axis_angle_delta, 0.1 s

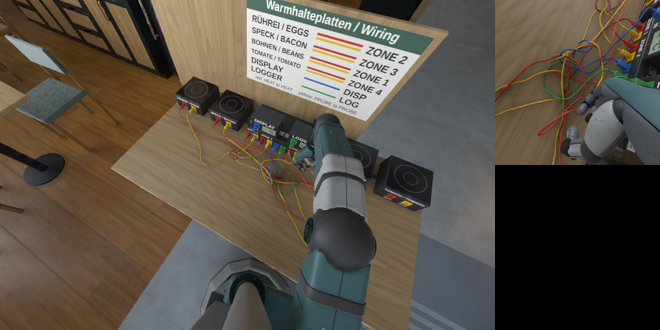R 51 615 911, 54 -30 -79, -71 35 -61, 13, tips 17 27 106, 17 67 107, 6 44 74. Base. Head 108 62. Camera -80 234 1579, -15 45 -88, 95 31 0

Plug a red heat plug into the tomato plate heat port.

position: 0.1 -0.6 0.2; rotation: -0.08 0.04 1.00 16.0; gripper: 1.3; thumb: 0.0 0.0 0.0; index: 0.0 0.1 0.0; middle: 0.0 0.0 0.0
base: 0.0 0.0 0.0
